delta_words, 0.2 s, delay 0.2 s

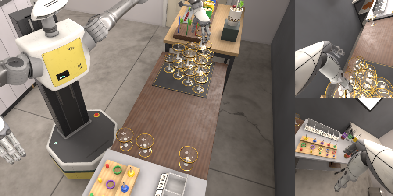R -443 641 413, 0 100 0, 72 0 -69, 104, tips 9 -10 133, 25 112 135, 7 113 135, -11 113 131. L 293 706 1183, 0 100 1, -51 -1 86, 101, tips 9 8 134, 26 -110 135, 7 -110 136, -11 -43 71. Base. Camera 1043, 0 72 69, 100 0 0

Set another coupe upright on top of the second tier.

R right 0 L left 54 down 29 near 87 tipaway 0 close 1t500500500i500500500m499501500r500499500 B500500500
